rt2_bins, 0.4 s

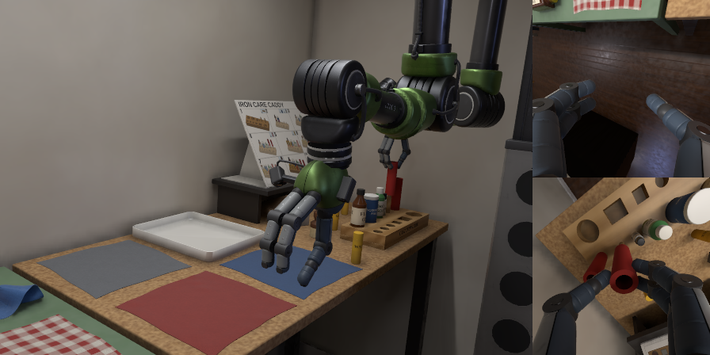R 349 -434 1007, 0 1 -100, 46 89 1, 22, tips 0 -19 145, 12 21 147, -12 20 146. L 94 552 1002, 2 52 -86, -3 -86 -52, 60, tips 0 39 145, 12 -38 146, -12 -38 146. Base. Camera -210 1039 1226, 58 -79 -19, -80 -60 6

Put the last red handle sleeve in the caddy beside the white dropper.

0 128 128 121 128 128 128 241 128 128 128 128 128 128 128 128 128 128 128 128 128 128 128 132 128 128 128 128 128 128 128 128 128 128 128 128
